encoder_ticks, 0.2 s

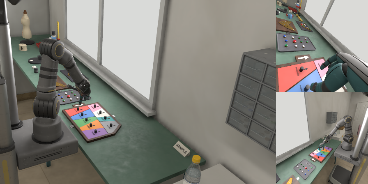R joints -55 9 -28 139 -70 -23 77, 351 246 874, -13 28 -95, 83 56 5, 26, tips 13 13 104, 13 67 106, 6 36 59. Torso joints 512. Base. Camera -314 -1219 1739, 53 73 -44, 83 -55 9
1418,2149,1729,3635,1250,1789,2929,26,13,13,104,13,67,106,6,36,59,512,0,0,2048

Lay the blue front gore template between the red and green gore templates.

1471,2063,1701,3592,884,1779,3225,29,13,12,104,13,68,106,6,37,62,512,0,0,2048
